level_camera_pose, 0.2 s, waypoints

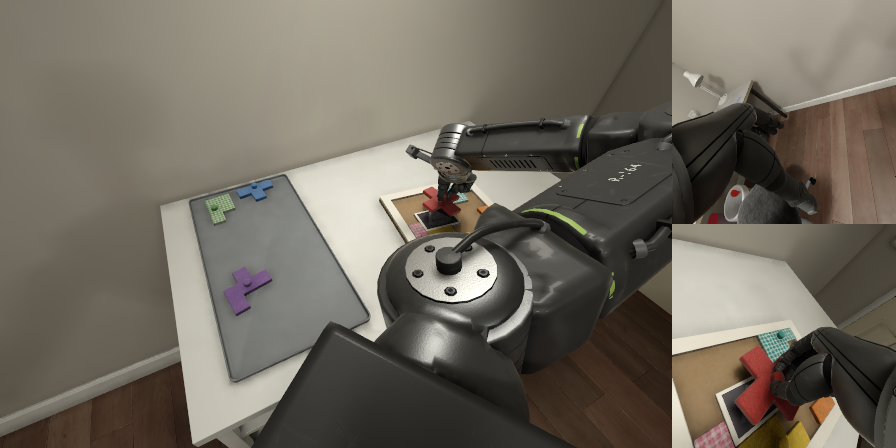R 249 484 558, -6 100 2, 66 3 75, 8, tips 13 30 104, 18 52 105, 4 50 104, -8 34 55, -18 33 50. L -403 311 -329, 0 100 0, 87 0 -49, 81, tips 13 10 103, 18 -89 104, 3 -90 105, -11 -90 102, -24 -88 86. Base. Head -61 46. Camera 1367, 0 72 69, 100 0 0
R562621390494600502566503575008t500500500i500500500m500500500r500500500l500500500 L399578168500600500587500451081t500500500i500500500m500500500r500500500l500500500 B500500500 E500500

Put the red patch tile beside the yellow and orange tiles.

R577624382494600503580503560000t500507498i500496499m500497499l500500499
